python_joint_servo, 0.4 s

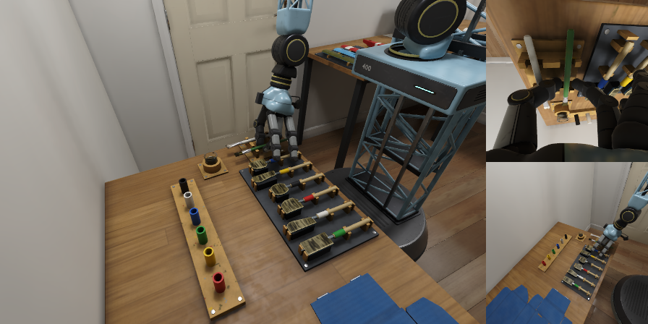R joints 32 35 23 139 -5 -11 -100, 564 -30 42, 36 16 -92, -4 99 16, 17, tips 0 -21 176, 30 119 162, 0 19 178, -30 119 162. Torso joints 491. Camera 861 539 495, -28 -72 -64, -92 40 -4
arm.servo_j([0.553, 0.616, 0.409, 2.433, -0.081, -0.187, -1.749])
arm.gripper.move(0.017)
arm.move_thumb(0.000, -0.021, 0.176)
arm.move_index(0.030, 0.119, 0.162)
arm.move_middle(0.000, 0.019, 0.178)
arm.move_ring(-0.030, 0.119, 0.162)
torso.move(0.491)

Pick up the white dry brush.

arm.servo_j([0.685, 0.580, 0.494, 2.456, -0.136, -0.201, -1.729])
arm.gripper.move(0.019)
arm.move_thumb(0.000, -0.022, 0.176)
arm.move_index(0.030, 0.125, 0.157)
arm.move_middle(0.000, 0.020, 0.178)
arm.move_ring(-0.030, 0.125, 0.157)
